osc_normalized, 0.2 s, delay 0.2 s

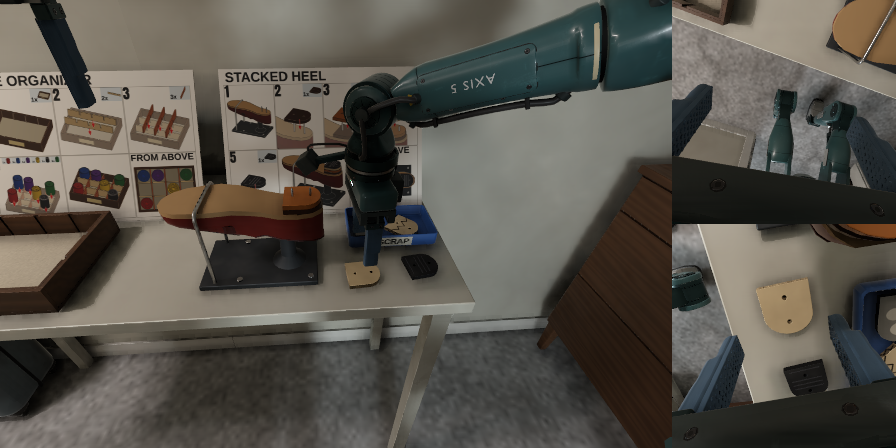R 477 -132 82, -1 1 -100, 100 -4 -1, 70. L 480 228 318, 0 0 -100, 0 -100 0, 110. Base. Camera 114 -17 404, 78 -15 -61, -19 -98 0

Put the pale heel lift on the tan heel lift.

[0.002, -0.003, -0.019, 0.000, 0.000, 0.000, -0.27, 0.000, 0.000, 0.000, 0.000, 0.000, 0.000, -1.00, 0.000, 0.000, 0.000]
